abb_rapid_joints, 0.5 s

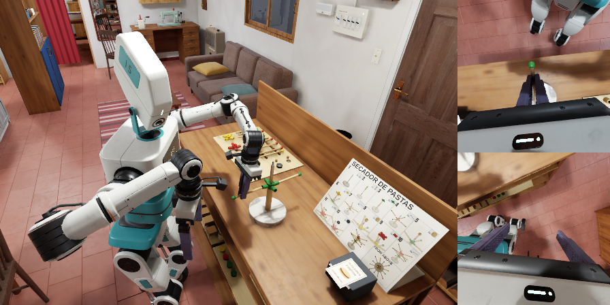R joints 0 116 31 122 -51 99 -137, 295 -327 290, 0 0 -100, 0 -100 0, 128. L joints 107 12 -96 86 114 -88 -76, 421 -11 175, -11 -6 -99, -52 85 1, 9. Torso joints 377. Base. Camera 449 -853 949, -8 82 -56, 99 11 1
T_ROB_R: MoveAbsJ [-0.2,116.3,31.4,121.7,-51.0,99.3,-137.4], vmax, fine, tool0;
T_ROB_R: g_MoveTo 128.0;
T_ROB_L: MoveAbsJ [107.1,12.1,-95.8,86.0,114.1,-87.6,-75.7], vmax, fine, tool0;
T_ROB_L: g_MoveTo 8.6;
Set_torso [377.1];
Set_base [0.0,0.0,0.0];

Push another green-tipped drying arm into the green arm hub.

T_ROB_L: MoveAbsJ [107.0,13.7,-95.7,87.7,113.2,-87.6,-77.4], vmax, fine, tool0;
T_ROB_L: g_MoveTo 0.0;
